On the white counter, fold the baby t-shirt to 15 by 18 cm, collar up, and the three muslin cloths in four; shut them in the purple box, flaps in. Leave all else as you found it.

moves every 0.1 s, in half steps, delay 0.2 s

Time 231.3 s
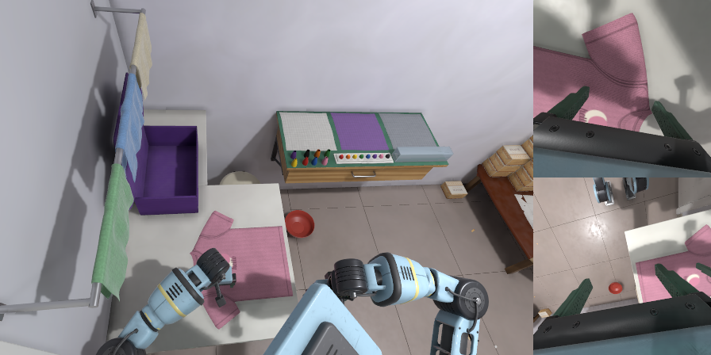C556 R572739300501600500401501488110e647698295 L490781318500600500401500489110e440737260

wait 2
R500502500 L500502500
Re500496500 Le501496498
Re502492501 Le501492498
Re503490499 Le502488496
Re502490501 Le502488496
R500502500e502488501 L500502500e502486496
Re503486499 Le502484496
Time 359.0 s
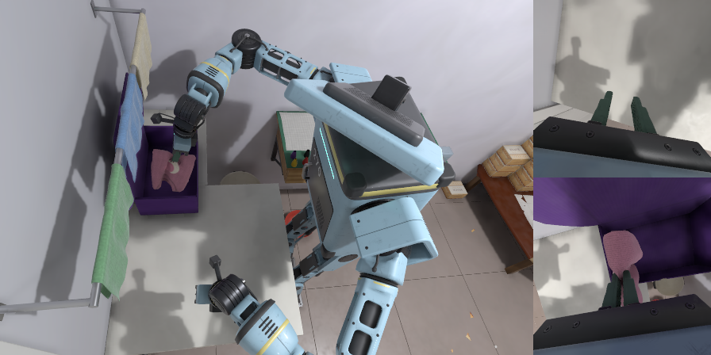C556 R450726405475596489486508599006e501666478 L487754306473593523596526511034e563700245

R485540494496500485500
R487538494496498483500
R489538495495498482500
R491538496494500484500
R493536497494500489500
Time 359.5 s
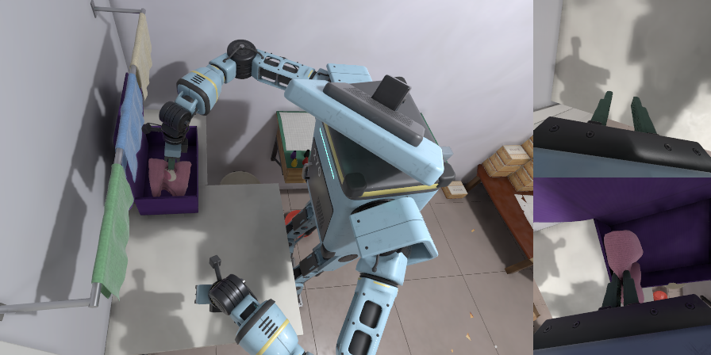C556 R446736404490598484487514598006e498673473 L487754306473593523596526511034e563700245

R493534497495498491500
R493532497494498493500
R495530496494500493500
R495530496494500493500
R497528497494500493500
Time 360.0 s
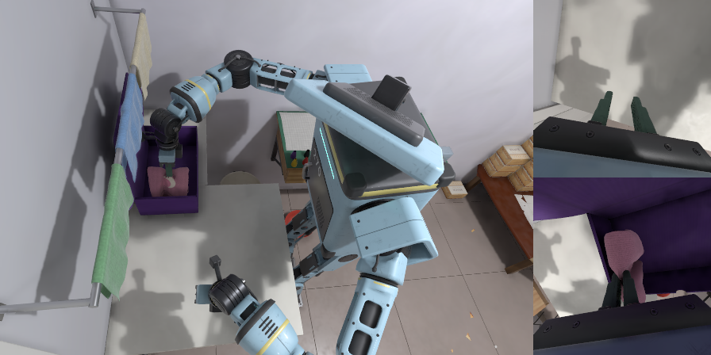C556 R444746403499598479487520597006e497679469 L487754306473593523596526511034e563700245

R498524499495500496500
R498514499497502497500
hold
R501500498500500500500
hold
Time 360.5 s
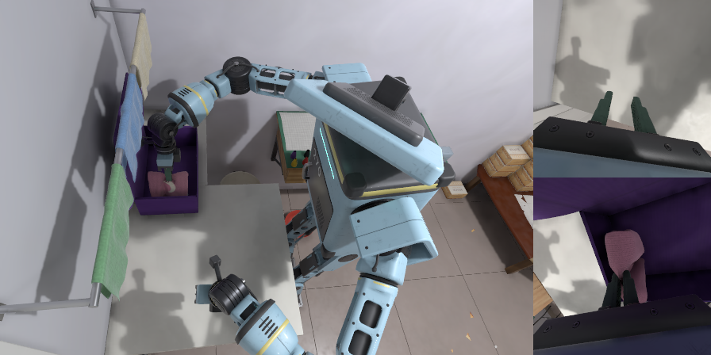C556 R444751402503597476489524596006e497683468 L487754306473593523596526511034e563700245

hold
hold
hold
hold
hold
hold
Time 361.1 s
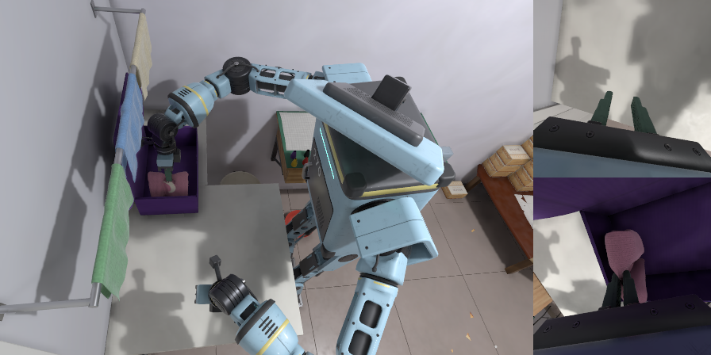C556 R444751402503597476489524596006e497683468 L487754306473593523596526511034e563700245

hold
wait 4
R499508506
R498514510
R498516514
R497512516502500501500
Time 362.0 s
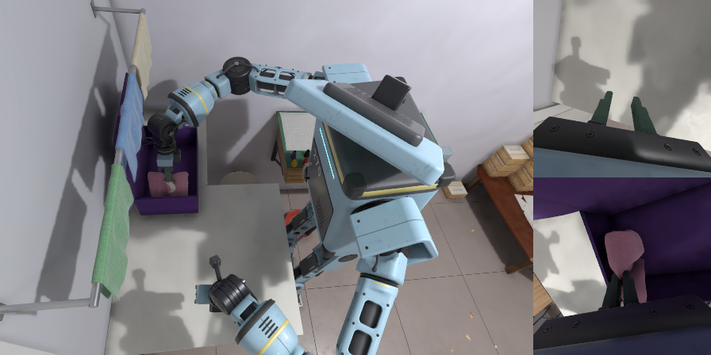C556 R444752403503597476489524596006e498684468 L487754306473593523596526511034e563700245

R499512517
R499512517502500501500
R498512519503500499500
R498510521503500499500
R497508523504500500500
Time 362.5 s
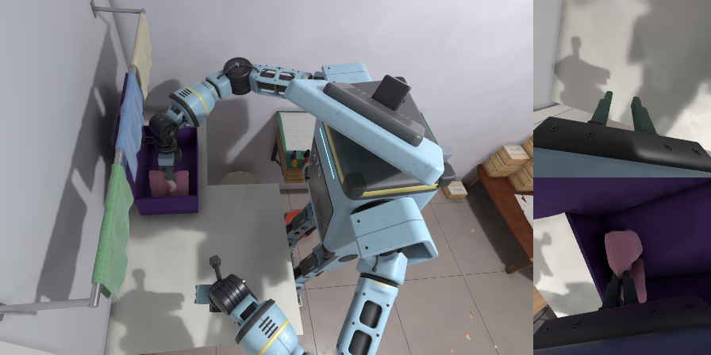C556 R443755407502597478489522597006e498685470 L487754306473593523596526511034e563700245

R496506524
R498506525504500502500
R497508527504500500500
R497508527504500500500
R497510527
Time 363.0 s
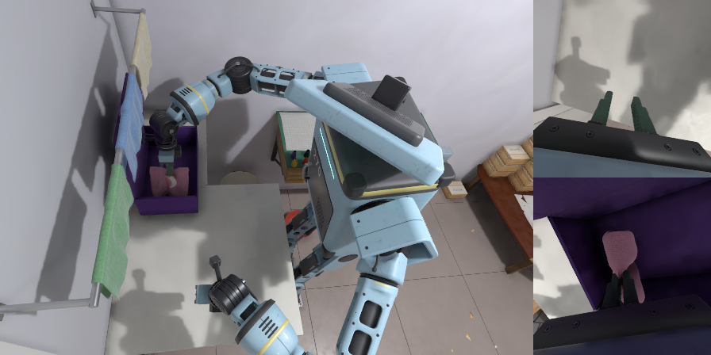C556 R442757414502598481489519597006e499685472 L487754306473593523596526511034e563700245

R497510527501500503500
R498512525501500503500
R498512525501500503500
R498514525
R496514524499500502500e506498511
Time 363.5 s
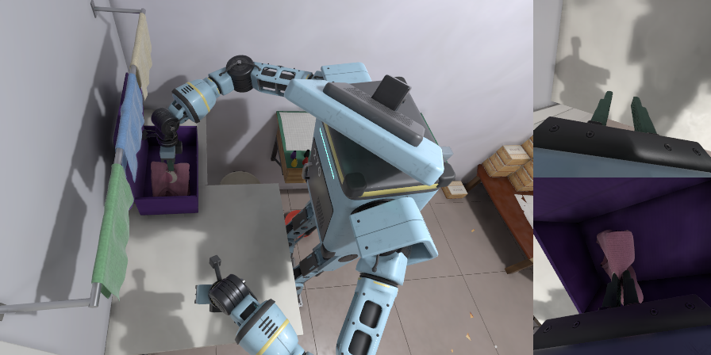C556 R441760421501599483488517598006e501686475 L487754306473593523596526511034e563700245

R496516524499500502500
R496514524498500504500
R498518525
R499520523497500503500
R498522521495500502500
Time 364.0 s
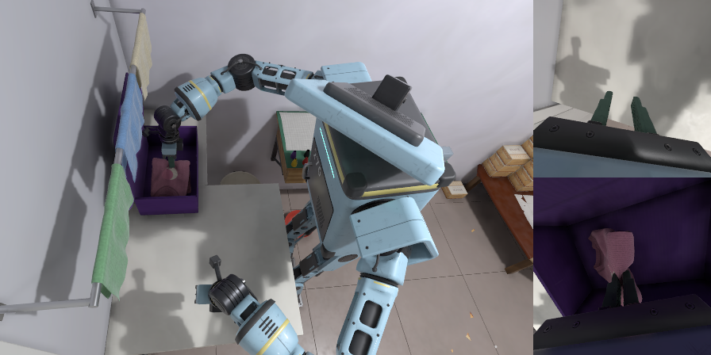C556 R441764428499598482488517598006e502687479 L487754306473593523596526511034e563700246

R498522519493500501500
R498524519490500502500
R498524519488500503500
R497524516488500503500
R498524514488498502500
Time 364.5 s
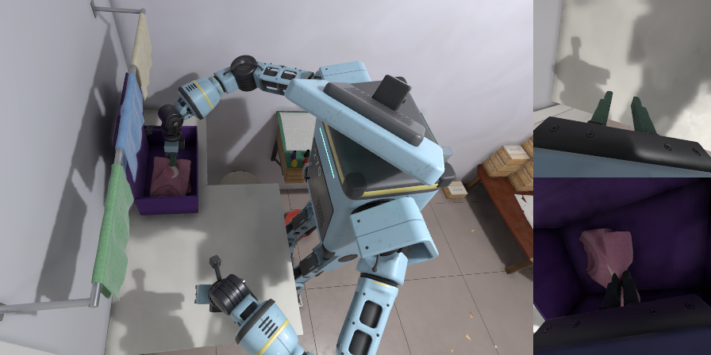C556 R440770433497597476487524596006e505692482 L487754306473593523596526511034e563700246

R500524511488498502500
R500522511488500502500
R500522511487500501500
R500522511485498500500
R498522510485498500500
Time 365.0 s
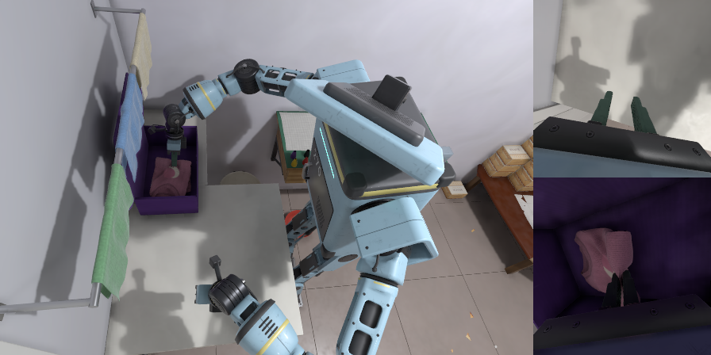C556 R440777436496594465486534593006e508697484 L487754306473593523596526511034e563700246

R499522506485498500500
R500520504485500500490
R501514503491500501500
hold
hold
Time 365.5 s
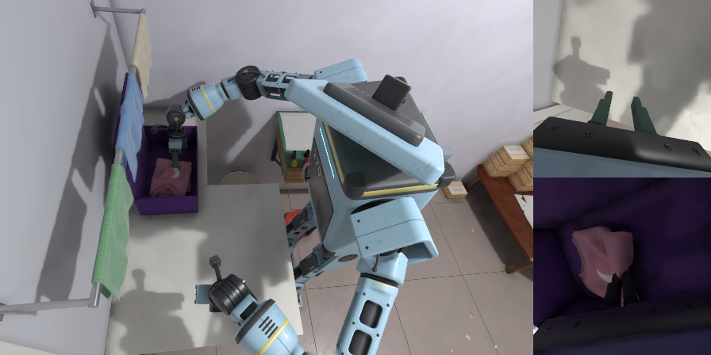C556 R439782439497588453485546587006e510703483 L487754306473593523596526511034e563700246

hold
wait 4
R497498501
hold
hold
hold
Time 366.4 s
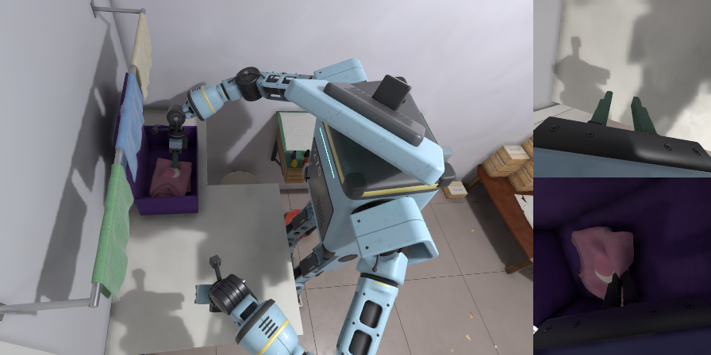C556 R439782439496588453485546587006e509703483 L487754306473593523596526511034e563700246

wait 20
R501502494496500500500
R500502489
R498502488496500500500
R498500488494500499500
R500502489
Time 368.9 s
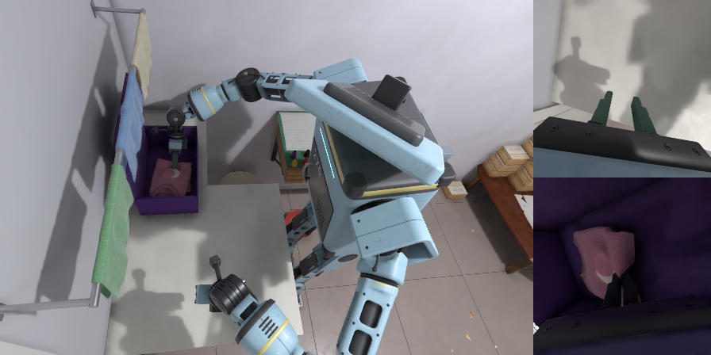C556 R439782437496587451485548586006e509704482 L487754306473593523596526511034e563700246

R500502489494498498500
R498500488494498499500
R498500488
R498500488496500500500
R498502488
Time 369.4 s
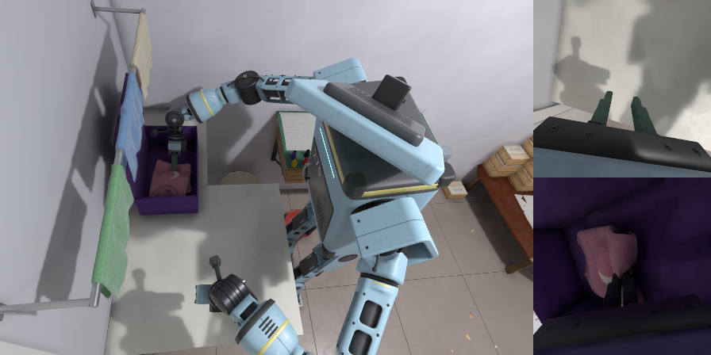C556 R439783434497585447484552584005e509705480 L487754306473593523596526511034e563700246

R500502489496500498500
R500502489494500499500
hold
hold
R498498499
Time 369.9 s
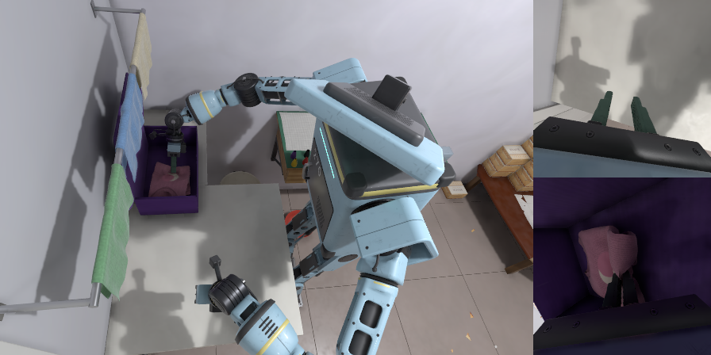C556 R439783432498582443484556582005e509707478 L487754306473593523596526511034e563700246

hold
hold
hold
R500500500500500500510
hold
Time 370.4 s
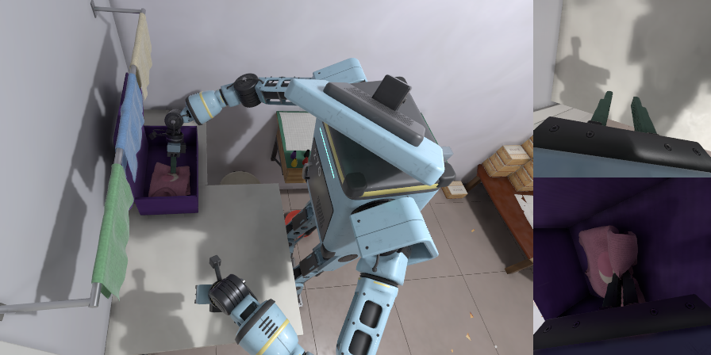C556 R438783431498582443484556582005e509706478 L487754306473593523596526511034e563700246

R500500500500500500516
hold
hold
R501500503
R500500504
R500500504
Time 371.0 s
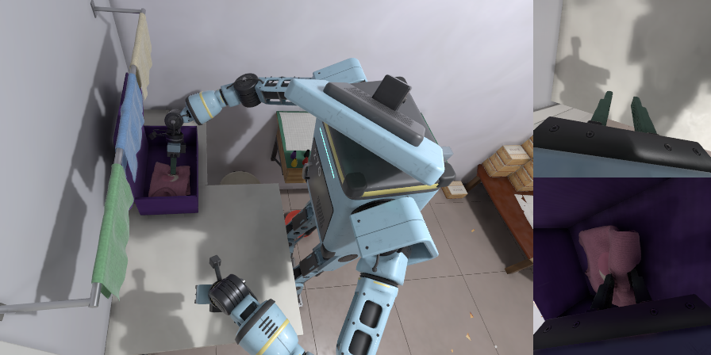C556 R438783431498583444484555582030e509706478 L487754306473593523596526511034e563700246

R500500504
R499500508
R497498512
R498498514503500499500
R498496519506500501500
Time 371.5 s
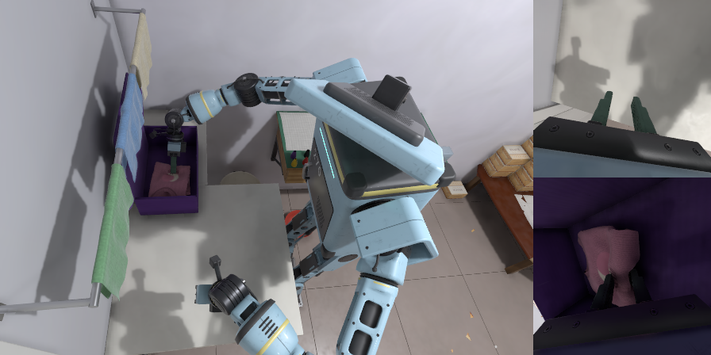C556 R438783433498582444484556582030e509706479 L487754306473593523596526511034e563700246

R499496523508500501500
R498494525508502501500
R497492527508502501500
R496490524508500501500
R498492519509500499500
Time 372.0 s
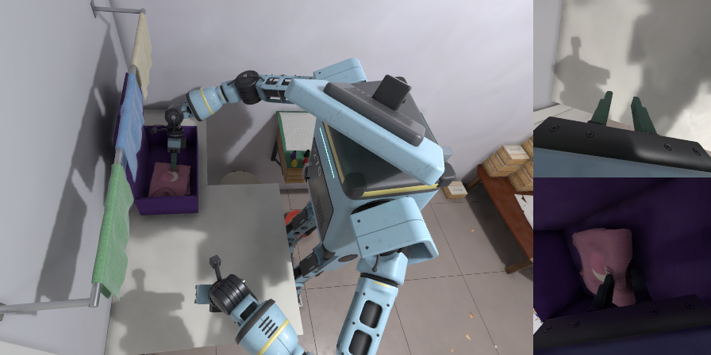C556 R438782439497586449485550585030e509704482 L487754306473593523596526511034e563700246

R499492517511502500500
R499488513510502502500
R501484509510500502500
R502478505512500503500
R500472504514502504500
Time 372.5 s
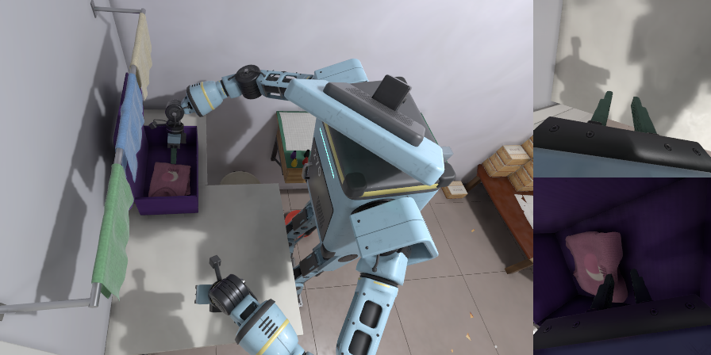C556 R437779444495590456485543589030e509700485 L487754306473593523596526511034e563700246

R500468504514502504500
R502466505514502504500
R504462502512502503500
R506462502512502503500
R504460500511500505500
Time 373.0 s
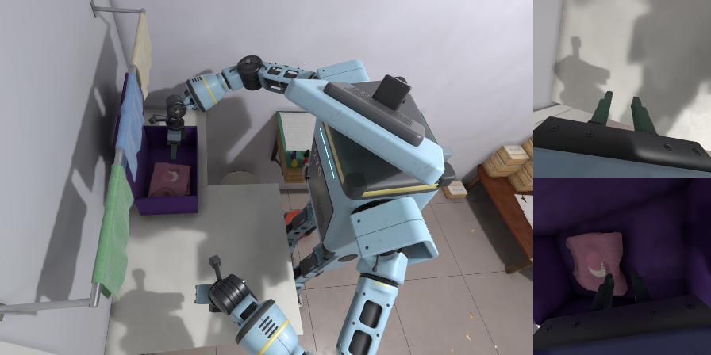C556 R438771445491594468485530594030e510692490 L487754306473593523596526511034e563700246

R507460499508500506500
R511460494507502505500
R515458491507502503500e504468515
R516456487509500504500
R520452485508502506500
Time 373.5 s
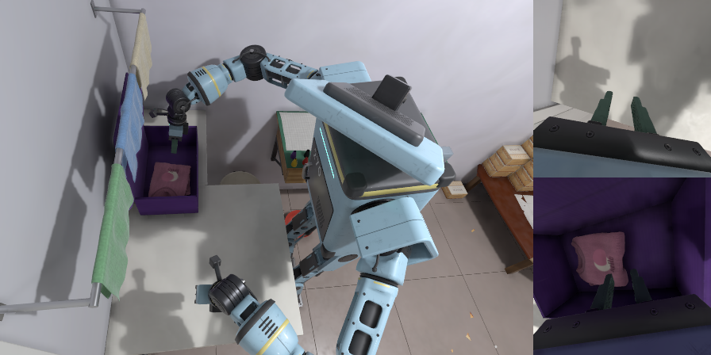C556 R440760445487596477485521597030e512685495 L487754306473593523596526511034e563700246

R521450483507502505500
R523448482505500504500
R517462486503500503500
hold
R501498498
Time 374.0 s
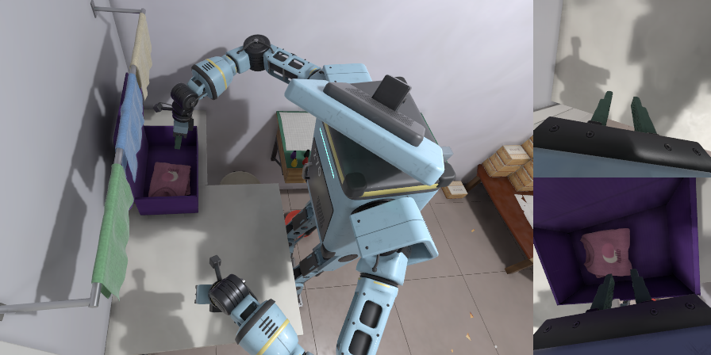C556 R446747440482597483485514598030e514678498 L487754306473593523596526511034e563700246

R500500500500500500500
hold
hold
R512490498500494504500 L501486507499500502500
R528476495504482511503 L504466517498500506503
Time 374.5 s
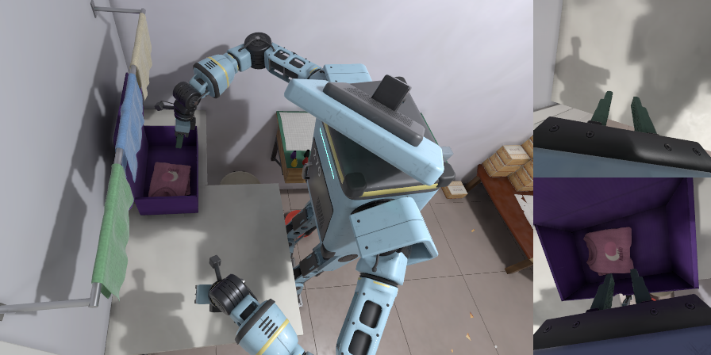C556 R446746440481597484486514598030e514678498 L487754306473593523596526511034e563700246

R541464491504476515500 L504450526498500510500
R543462490504474515500 L505448528498498510500
R541460491505474513500 L502448527496498509500
R539458491507476514503 L500446526496500509500
R536456492507476514500 L500446526498500510500
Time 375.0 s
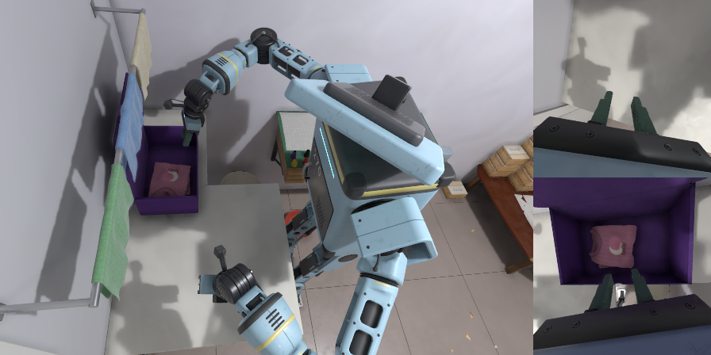C556 R455738438473595483467508594033e520675506 L488743312466592521594532511037e561698246

R534454491507476514500 L499444528498498510500
R533452490507476514500e520478515 L499442528498498510500
R529450489507476514503 L499442528496500509500
R523450488507478514500 L497442527496500509503
R518450488507478514500 L497442527498498510500
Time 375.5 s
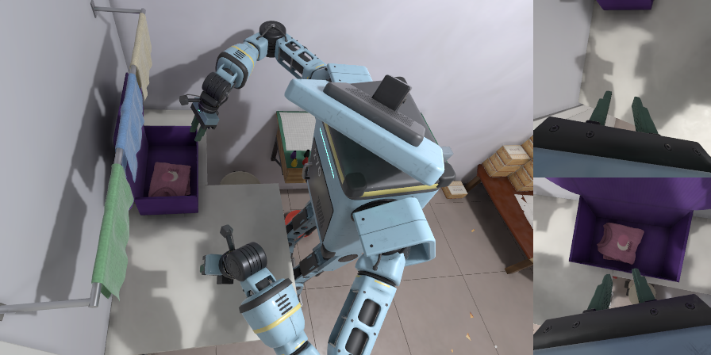C556 R464726436464592482447495584039e526670510 L488728319458589518590541511037e554695248

R514448488507478514500 L497440527498498510500
R510446487507480514500 L496438529498500510500
R506446485509480515500 L496438529498500510500
R503440484511478516503 L494436528498500510500
R498436484511478516500 L494432530498498510500
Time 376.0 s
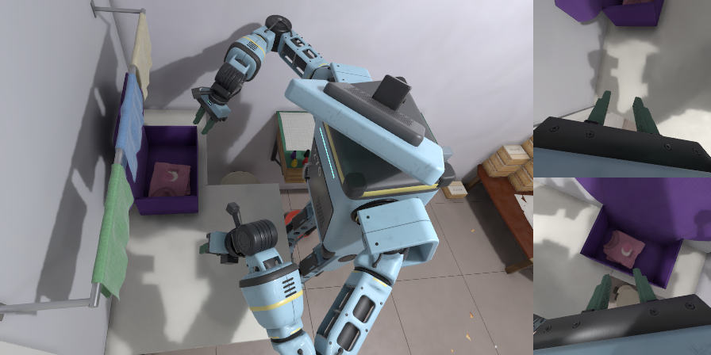C556 R468712433456588481433482572039e528666512 L487712326449585515586550510040e545691253

R498432484511478516500e498470495 L491428531497498512500
R501428483513476516500 L489424530496498514500
R501424483514476519500 L489422530497498512503
R499422482514476519500 L487422529497500512500e463438530
R497418481516476518500 L485420530497500512500e470422524
